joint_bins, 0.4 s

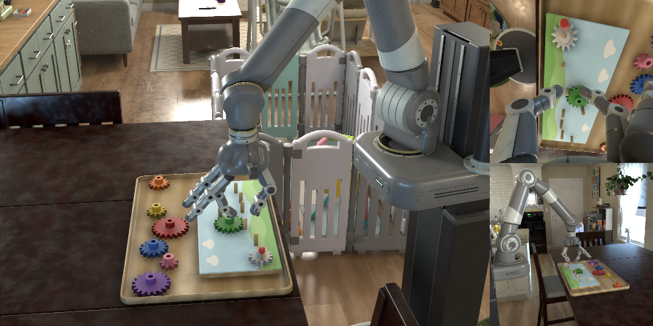R joints -16 14 -8 123 -10 48 -4, 508 61 102, 0 0 -100, 100 -6 0, 30, tips 0 -28 176, 30 125 157, 0 25 178, -30 125 157. Torso joints 810. Base. Camera 816 1259 845, -22 -86 -45, -97 26 -1

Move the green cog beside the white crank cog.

150 137 128 122 133 123 90 50 128 128 128 128 128 128 128 128 128 128 128 128 128 128 128 128
